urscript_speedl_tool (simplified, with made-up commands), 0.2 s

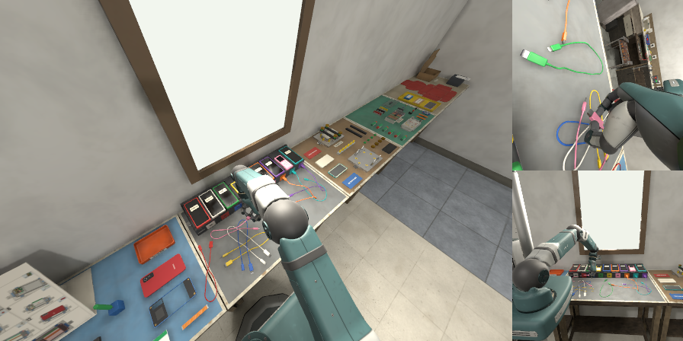R -33 756 338, -34 90 -27, 85 18 -50, 5, tips 18 31 106, 19 56 108, 6 45 62. Base. Head 52 50. Camera 825, 0 77 64, 100 0 0

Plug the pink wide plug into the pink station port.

speedl(in_tool([-0.023, -0.012, -0.023, 0.35, 0.13, -0.56]), a=5)
rq_move(255)
set_thumb([0.001, 0.016, -0.005])
set_index([0.003, -0.020, -0.008])
set_middle([0.000, 0.000, 0.000])
set_base([0.000, 0.000, 0.00])
set_head([0.00, 0.00])
